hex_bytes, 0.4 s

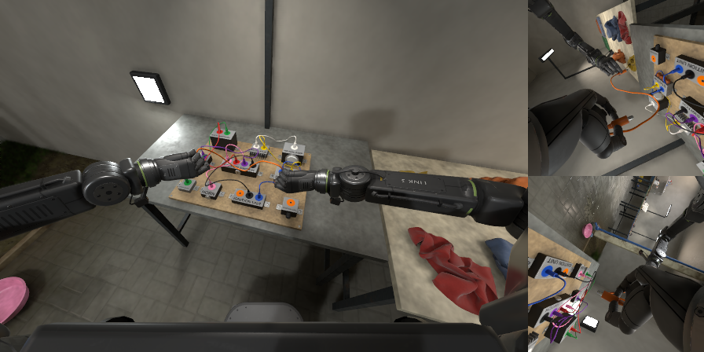R 53 414 345, -48 38 79, -86 -4 -50, 1, tips 15 29 90, 15 47 91, 5 37 52, -9 36 47, -18 35 43. L -175 343 344, 22 36 91, -98 6 21, 1, tips 14 -29 90, 17 -48 91, 6 -38 53, -8 -36 47, -19 -36 42. Base. Head 0 50. Camera 623, 0 77 64, 100 0 0

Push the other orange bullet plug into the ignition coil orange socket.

91B68A6D29407C587AFFF800800800800800800800800800800800800800800800B89748957895801836FFF7FC84A82C7F47C882A800800800800800800800800800800800800800800
